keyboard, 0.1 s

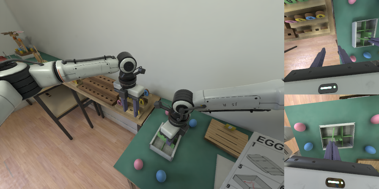R 127 492 242, 0 100 0, 72 0 70, 2. L -57 419 363, -1 100 0, 85 0 -53, 54. Base. Camera 567, 0 65 76, 100 0 0

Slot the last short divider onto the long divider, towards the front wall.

R> d1 f2 w1 q4 x2
